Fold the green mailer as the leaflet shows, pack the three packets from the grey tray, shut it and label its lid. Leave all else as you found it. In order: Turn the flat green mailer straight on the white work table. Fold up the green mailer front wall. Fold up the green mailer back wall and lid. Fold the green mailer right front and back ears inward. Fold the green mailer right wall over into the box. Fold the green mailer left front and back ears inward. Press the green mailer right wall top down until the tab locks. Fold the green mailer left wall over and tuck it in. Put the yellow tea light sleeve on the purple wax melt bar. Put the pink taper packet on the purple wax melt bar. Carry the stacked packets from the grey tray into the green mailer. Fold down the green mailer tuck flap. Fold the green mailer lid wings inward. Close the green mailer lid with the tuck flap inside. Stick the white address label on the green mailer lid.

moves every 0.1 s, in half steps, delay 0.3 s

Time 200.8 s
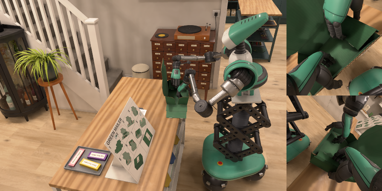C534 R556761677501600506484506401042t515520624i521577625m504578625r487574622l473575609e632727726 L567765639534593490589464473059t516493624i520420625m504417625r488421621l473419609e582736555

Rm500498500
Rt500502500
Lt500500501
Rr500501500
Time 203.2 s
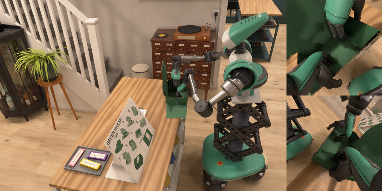C534 R556762678502599514485514402032t515527623i521573625m504575625r488571621l473571609e630726726 L567766639535593490589464473057t515492625i521422625m504419625r488421621l473419609e582736556

Rt501519494m500491498r500496499
hold
Rt502521493i499486497m500490498
hold
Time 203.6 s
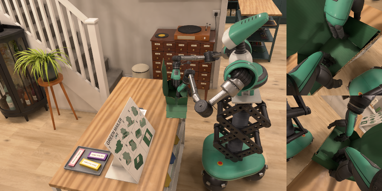C534 R556762678501598517485517403031t515528624i521573625m504575625r488571621l473571609e630726726 L567766639535593490589464472057t516492625i521422625m504419625r488421621l473419609e582736556

Rt502523492i499485496 L503518497496500496500
L509518495498504504500t499500500i500493501m500496501r500498500l500497500e503498483
Rt502525491i500484496m500489497r501495499 L516520491502508514500r500496500l500495500
L519520488505512520500t500505500i500488501m500490501r500488500l500489499
Rt502527490i500482496 L519520488505512520500t500500499i500493500m500496500r500495500l500496500
L517520486505512520500t500505500i500488500m500491500r500493500l500494498
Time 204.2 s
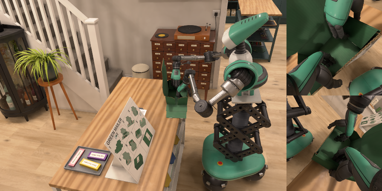C534 R556762678501599517485517403031t515528623i521572625m504574625r487571621l473571609e630726726 L567766639532594491590466472057t515492625i521422625m504419625r488420621l473418610e582735555

Rt503529489m501488497r500495499 L516512488505512520500t500507500i500486499m499488500r500493500l500494498
L512474483i500486499m499488500
Ri499481495 L504428480t500503500i500489499m499491500
L495394477500500497500i500500501m500499500
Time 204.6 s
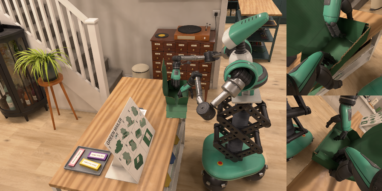C534 R556762678501599517485517403030t515528623i521572625m504574624r488571621l473571609e630726726 L569767638514599495592485463067t515495624i521413625m504412625r488411622l472410609e584735547

L490394471503498497500t500497500i500506501m500503500r500503500l500502501e476464489
L475418458514496495500t500491500i500512500m500510500r500509500l500507503
L460446445526492490500t500488500i500511500m500512500r500512500l500511502
L450472434532490487500t500489500i500511500m500512500r500510500l500510501
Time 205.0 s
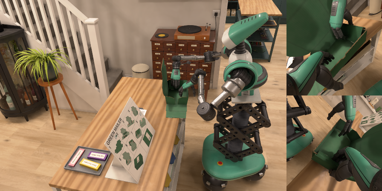C534 R556762679502598517485517403030t516528624i521572625m504574624r488571621l473571609e630726726 L571755634509600496591490460087t515501624i521399625m504401625r488405622l472404607e583732544

L450484434534488487500t500496500i500506500m500506500l500505500
L450490437536488489500t500497500i500505500m500505500
L450492437536488489500t500498500i500501500m500501500l500501500
L449492436536488489500t501488499i500506500m500503500
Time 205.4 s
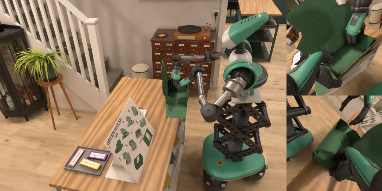C534 R556762679502598517485518403030t516528624i521572625m504574624r488570621l473571609e630726726 L564743624514598512592491463061t515490624i521414625m504414625r488417622l472416609e586726530

L449492436536486489500t500498500i500502500m500501500
L450492437536486489500t500491499i500506500m500505500
L451492439536488489500t499505500i500499500m500501500
L453492443537490490500t500505500i500498500e528330474
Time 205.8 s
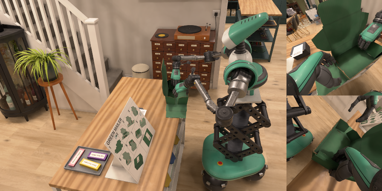C534 R556762679502598517485518403030t516528624i521572625m504574624r488570621l473571609e630726726 L555741611521591537594492468051t515484624i521419625m504418625r488419622l472417609e601716509

L447486449537488490500e513364493
L439470464536484489500e507454499
L438454489536486489500
L441436519532490490500
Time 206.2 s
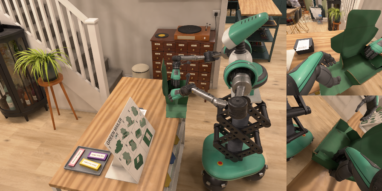C534 R556762679502598518485518403030t516528624i521572625m504574624r488570621l473571609e630726726 L546739600524577560596491473049t515484624i521421625m504420625r488419622l472418609e611690499

L443428539529490490500e474628519
L444422549527490491500e461616534
L444420552527490491500e449584545
L444422552527490491500e443560550
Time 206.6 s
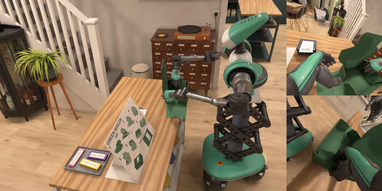C534 R556762679502598518485518403030t516528624i521572625m504574624r488570621l473571609e630726726 L534729597523558578597490479051t515486624i521420625m504420625r488419622l472418609e610692499

L446428548524492491500
L465454533517494495500
Rt501529488i499482496r500495499 L485482514
hold
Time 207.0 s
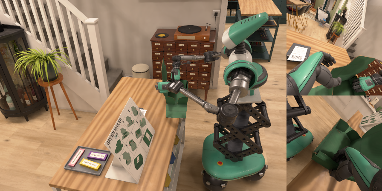C534 R556762679502598518485518403030t516528624i521572625m504574624r488570621l473571609e630726726 L523712607520541589598487483051t515486624i521420625m504420625r488419622l472418609e601711508

hold
hold
hold
hold
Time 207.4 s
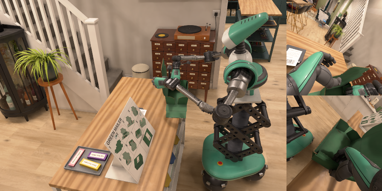C534 R556762679502598518485518403030t515528623i521572625m504574624r488570621l473571609e630726726 L519706611519534592598486485051t515486624i521420625m504420625r488419622l472418609e596714512

L496502504
hold
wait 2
L505502531
L512502563499502499500
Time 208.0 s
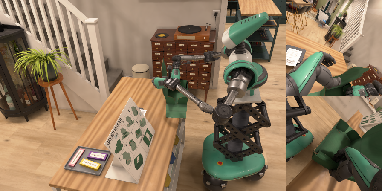C534 R556762679502598517485518403029t515528623i521571625m504574624r488570621l473571609e630726726 L518706611519534592598486485051t515486624i521420625m504420625r488419622l472418609e596714512

L515500581
L513500581
R500514506 L513500578
R500512506 L516500573
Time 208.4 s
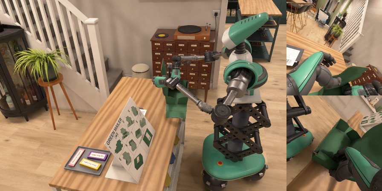C534 R556762679502598518485518403029t515528623i521571625m504573624r488570621l473571609e630726726 L520706617519534592598486484052t515486624i521420625m504420625r488419622l472418609e594715514

R501510504 L528500545500500503500
R500508503 L543500514501500507500
L551498493502500514500
L554500491502500517500
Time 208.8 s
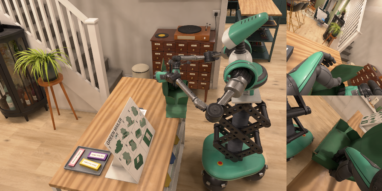C534 R556762679502598518485518403029t515528623i521571625m504573624r488570621l473571609e630726726 L523706632520534592598486484052t515486624i521420625m504420625r488419622l472418609e587719522

L554502491504500519500
L551504493504500519500e537484460
L534504496
hold
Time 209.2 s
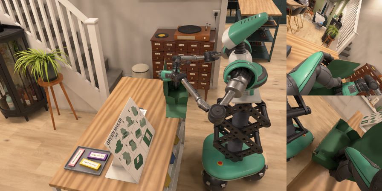C534 R556762679502598518485518403029t515528623i521571625m504573624r488570621l473571609e630726726 L532706633517534592599494484052t515486624i521420625m504419625r488419622l472418609e592718518

Rt501528489i500484496m500489497 L501500501500502500500m501502500r499502500
hold
hold
Lr500503500
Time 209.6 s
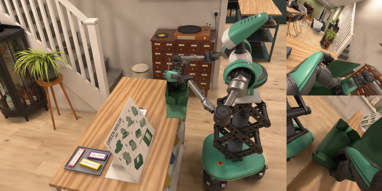C534 R556762679502598518485518403029t515528623i521571625m504573624r488570621l473571609e630726726 L539706632514534593599503484052t515486624i521420625m504419625r488418622l472418609e597716512

R500506503t501515496i500492499m500495499r500498500
R501504501t501500500i500499500m500499500r500499500
R500504500t500499500i500501500m500501500r500501500l500501500 Lr501502500
Ri500501500l500502500 Lm499501500
Rr500501500
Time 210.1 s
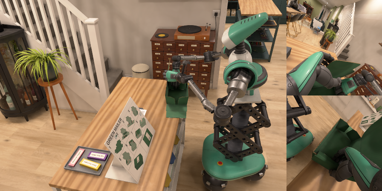C534 R556762679502598518485518403030t515527624i521571625m504573625r488570621l473571609e630726726 L539706632514534593599503484052t515486624i521420625m505420625r487419622l472418609e597716512

R500502503501500499500m500501500
L506500500r500501499
Rt500503499 L516500499
Rt500499500m500500501r500501500l500501500 L517500498
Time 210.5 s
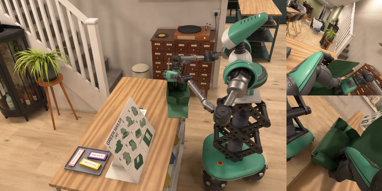C534 R556762679503598519485519403035t515524624i521573625m504574625r488571621l473572609e629726726 L539706632514534593599503484052t515486624i521420625m504420625r488420622l472418609e597716512

Rt501504500i500498500l500499500
Rt501509499i500496500m500499500r500499500 L504500502
R500502500t502513497i500495499m500497499 Lr500499501
Rt501509498i500497499 Lm501501500
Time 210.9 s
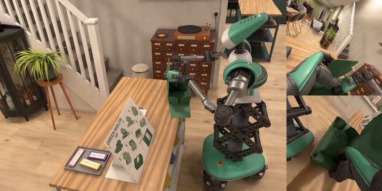C534 R556762679503598519485519403036t515523624i521573625m504575625r488573621l473573609e629725726 L541706631514534593599503484052t515486624i521420625m504420625r488420621l472418609e598715511

Rt501506499r500499500l500498500
Rt501504500i500499500m500498500
Rt501503500r500498500
Ri500500501
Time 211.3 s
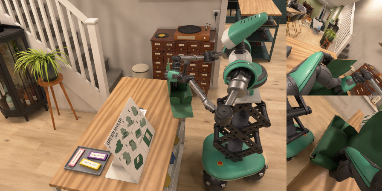C534 R556763679503598519485519403032t515526624i521571625m504575625r488574621l473572609e629725726 L542706632514534593599503484052t515486624i521419625m504420625r488419622l472418609e598715511

Rt501503500m500499500r500499500 L501498499m500500499
Rt501502500i500501500
L501498499
Rt501501500
Rm500501500 Li500501500m499500500
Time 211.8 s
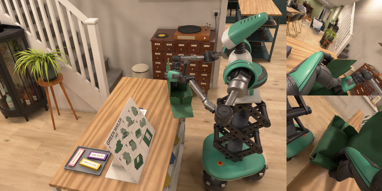C534 R556763679503598519485519403034t515524624i521572626m504574625r488573622l473570609e629726725 L542706631514534593599503484052t515486624i521419625m504420625r488419622l472418609e598715511

Lm499500501
L499500499
L487500495
Rt500501500m500499500r499500500 L476502486
L476502448
L485502413i500502500
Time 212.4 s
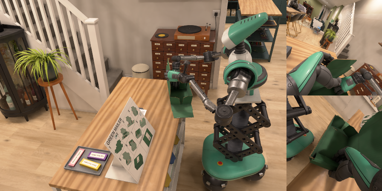C534 R556763679503598519485519403035t515524625i521572625m504575625r488574622l473570609e629726725 L542706631514534593599503484052t515486624i521419625m504419626r488419622l472418609e598715511

L493500413
Rr501500500 L499500438i500501500
L499500457500502500500i500499500
L497502462499502501500
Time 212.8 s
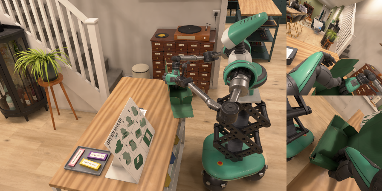C534 R555763679503598519485519403035t515524625i521572625m504575625r487574622l473570609e629726726 L537707619514534593599503484052t515486624i521420625m503420626r488419622l472418609e603706505

L497502459
L500504456496504507500
L506508456488514514500
L511514465482522522500
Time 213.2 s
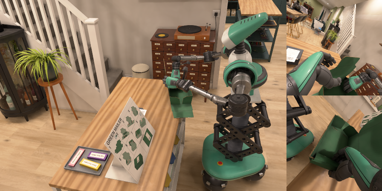C534 R556763679503598519485519403035t515524625i521572625m504575625r488574622l473570609e629726726 L537707610515535592598503483052t515486624i521420625m503420626r488419622l472418609e610690499

L515520475479526525500
L517520486479526525500t500495500i500505500m501505500r500505500l500506500
L519520491478526523500
L519518494476526525500t500495500i500505500m500505500r500505500l500504500
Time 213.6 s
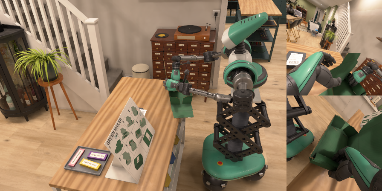C534 R556763679503598519485519403035t515524625i521572625m504575625r488574622l473570609e629726726 L539710602519545587595512473052t515486624i521420625m503420626r488419622l472418609e615682498

L517520492476526525500t500493499i500503499m500502499
L517520492479524525500t500499500i500501500m500501500
L517520492479524525500t500497500i500503500m500502500
L519520494478526523500t500502500i500499500m500500501
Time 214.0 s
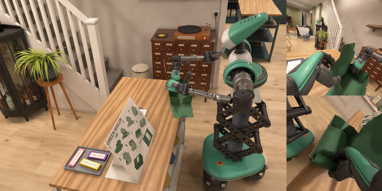C534 R556763679503598519485519403035t515524625i521572625m504575625r488574622l473570609e629726726 L542714600525561575586522453041t515481624i521425625m504425626r488425622l472423609e615683498

L519520494478526523500t500502500i500499500m500499500
L517520495479526525500m500499500
L517518498479524525500
L517520503478524523500
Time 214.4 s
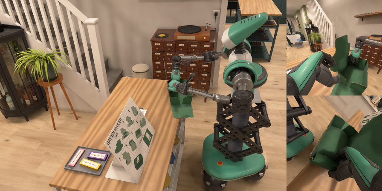C534 R556763679503598519485519403035t515524625i521572625m504575625r488574622l473570609e629726726 L546719597525576560572527436038t515479624i521427625m504426626r488425622l472423609e614684498

L517520509476524525500
L512522516479526525500
L510522523479526525500
L510522532478526523500
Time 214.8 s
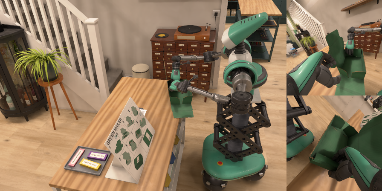C534 R556763679503598519485519403035t515524625i521572625m504575625r488574622l473570609e629726726 L549724597520588544554527421040t515481624i521426625m504425626r488425622l472423609e613686498

L510520537476524525500e458548523
L508522539479524525500
L507522537479526525500
L508524539478526523500
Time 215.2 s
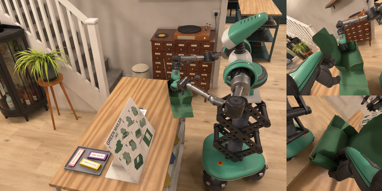C534 R556763679503598519485519403035t515524625i521572625m504575625r488574622l473570609e629726726 L551729601510596527535522409040t515481624i521426625m504425626r488425622l472423609e607694501

L508524539478524526500
L510524537479524525500
L510524537479526525500
L506534541479524522500
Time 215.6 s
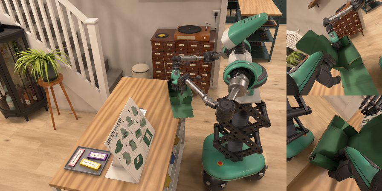C534 R556763679503598519485519403035t515524625i521572625m504575625r488574622l473570609e629726726 L552734608497599511515512402040t515481624i521426625m504425626r488425622l472423609e598703507

L498552548482520519500
L493562539488514514500
L488564519
L486562502
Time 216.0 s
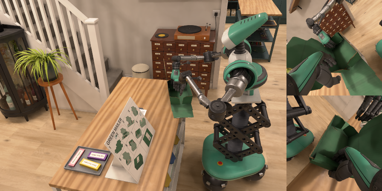C534 R556763679503598519485519403035t515524625i521572625m504575625r488574622l473570609e629726726 L552740615481598499497499400040t515481624i521426625m504425626r488425622l472423609e590710515

L486562497
L489550497
L496526498
hold
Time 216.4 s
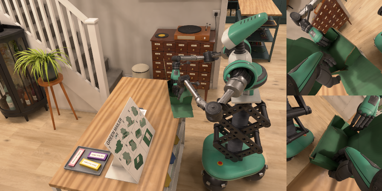C534 R556763679503598519485519403035t515524625i521572625m504575625r488574622l473570609e629726726 L550753619477597496493495400040t515481624i521426625m504425626r488425622l472423609e587716520

hold
L500498500t500496500i500505500m500505500r500505500l500505500
hold
Lt500496501i500505500m500505500r500506500l500505500
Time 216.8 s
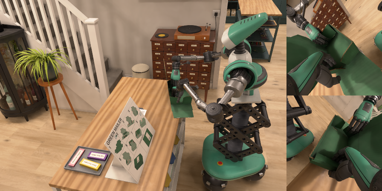C534 R556763679503598519485519403035t515524625i521572625m504575625r488574622l473570609e629726726 L549758619477597497493495400040t515481624i521426625m504425626r488425622l472423609e589718520

Lt500497501i500505500m500506500r500506500l500505500
Lt500496500i500505500m500505500r500506500l500505500
Lt500494500i500505500m500506500r500506500l500505500
Lt500494500i500505500m500506500r500506500l500505500
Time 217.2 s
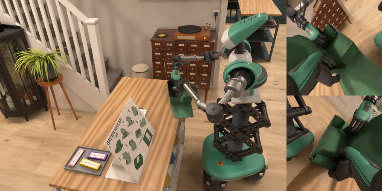C534 R556763679503598519485519403035t515524625i521572625m504575625r488574622l473570609e629726726 L549758619477597497493495400031t515477625i521431625m504431626r488432622l472429609e589718520

Lt500495500i500505500m500506500r500506500l500505500
Lt500495500i500505500m500506500r500506500l500505500
Lt499495500i500505500m500506500r500506500l501505500
Lt499495500i500505500m500506500r500506499l501505500
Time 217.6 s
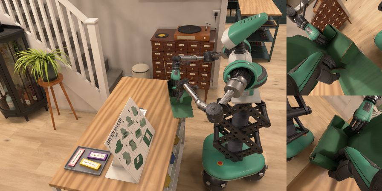C534 R556763679503598519485519403035t515524625i521572625m504575625r488574622l473570609e629726726 L549758619477597497493495400017t515470625i521438625m504439626r488439622l472436609e589718520

Lt500500499i500505500m500506500r500501499l500505500
Lt500500499i500506500
Lt501491498i500503499m500502499r500503499l500501500
Lt502476492i499508496m500504497r500503499l501502500
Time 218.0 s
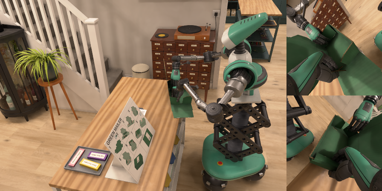C534 R556763679503598519485519403035t515524625i521572625m504575625r488574622l473570609e629726726 L549758619477597497493495400007t515467625i521444626m504446626r487444623l472442609e589718520

Lt504465485i499513493m501508495r501505498l501503499
Lt504466483i499514493m501512493r501507497l501504499
Rt500497500i500499500m500495500r500497500l500504500 Li499515492m501513493
Rr500496500 Lm500513493
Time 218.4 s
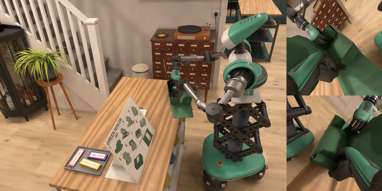C534 R556763679503598519485519403035t515524625i521573625m504576626r488575622l473570609e629726726 L549758619477597497493495400000t515462624i521450624m504446626r487444622l472443610e589718520

Ri499498500m500494499 Li501516492
Rm500494499r500496499
Ri500499500
R500500503m500494499 L493498498499500501500
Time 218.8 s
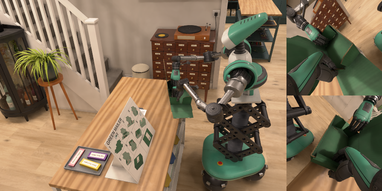C534 R555763678503598519485519403037t515522625i521572625m504575626r488574622l473574609e629726725 L549758619477597497492495400000t514461623i517450624m504447625r487445622l472445609e589718521

R498500504m500494498 L487498498499502501500
R496500504m500494498r500497500 L479498501500504500500i498514493
R494500505m500494498 L474500502501504501500
R494500505m500494498 L473498503501506501500
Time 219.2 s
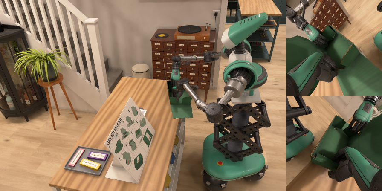C534 R555763678503598519485519403036t515522625i521572626m504573626r488572621l473574609e629726725 L548758619477597497491494401000t514461624i521450624m502447625r487445621l472445609e588718521

R494500505m500494498 L474498502500506500500
R494500505r500499500 L476498501500506500500
R496500504 L483500499500504503500
Rr500500499 L493502498500500508500
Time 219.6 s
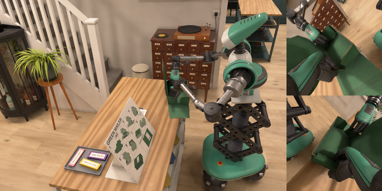C534 R554763679503598519485519403035t515522625i521572626m504572625r488571622l473574609e628726725 L544758620477597498486495401000t514461624i522450624m502447625r487445621l472445609e587719523

L502506496501498513500
Rm501494499r500501500 L507510496501498516500
L510514496501498516500t506469485m503513493l500502499e515494481
Rm501495499r500501501 L510518496501498516500
